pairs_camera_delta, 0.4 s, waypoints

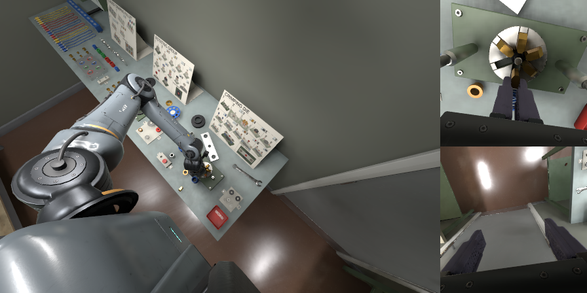R 495 371 200, 0 36 93, -71 -66 26, 94. L -122 150 854, 0 36 93, 70 66 -25, 11. Base. Head 45 69. Camera 931, 0 -36 -93

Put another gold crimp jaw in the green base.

R: position x=+0 y=+0 z=+0 | L: position x=+2 y=+6 z=+13 grip=-11 | base forward=+0 left=+0 turn_left=+0.0 | head pan=-0.1 tilt=+0.0
